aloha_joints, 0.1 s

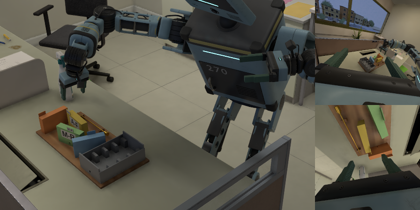R joints 146 68 -120 93 -96 96 -49, 488 -527 210, -11 -32 -94, 95 -32 0, 80. L joints 62 66 5 136 -74 45 3, 427 209 484, 53 -84 -7, -84 -54 8, 110. Torso joints 349. Base. Camera 1651 731 1164, -69 -49 -52, -56 83 -4
[1.082, 1.159, 0.096, 2.370, -1.298, 0.783, 0.054, 1.00, 2.553, 1.182, -2.095, 1.629, -1.675, 1.676, -0.848, 0.73, 0.349, 0.000, 0.000, 0.000]

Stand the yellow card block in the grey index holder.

[1.083, 1.159, 0.094, 2.370, -1.299, 0.783, 0.054, 1.00, 2.500, 1.180, -2.102, 1.625, -1.694, 1.623, -0.834, 0.36, 0.349, 0.000, 0.000, 0.000]
